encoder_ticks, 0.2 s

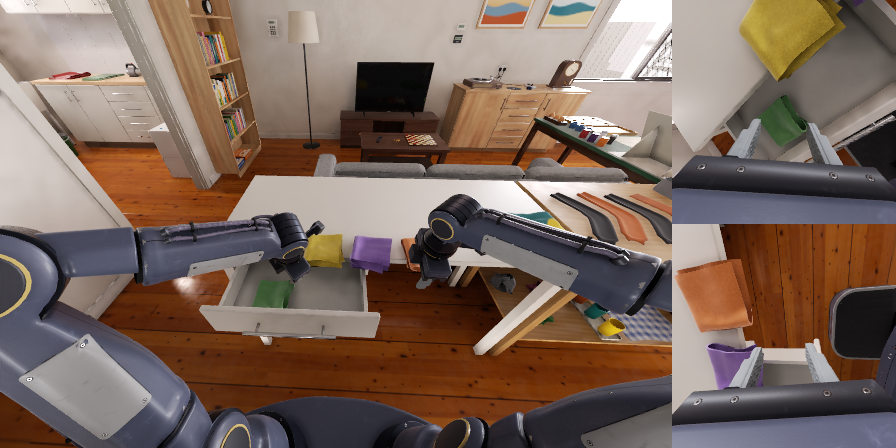R joints 46 17 73 109 -43 70 131, 414 -190 954, 20 0 -98, -98 0 -20, 56. L joints 6 16 37 115 -55 60 11, 434 149 926, 36 16 -92, -66 -65 -37, 60. Torso joints 406. Base. Camera 56 4 1427, 75 4 -66, 5 -100 0
2573,2244,2881,3291,1560,2842,3537,56,2117,2236,2472,3356,1419,2732,2175,60,406,0,0,2048

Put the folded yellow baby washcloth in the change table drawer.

2574,2244,2881,3291,1560,2842,3537,56,2110,2228,2478,3383,1379,2694,2151,60,406,0,0,2048
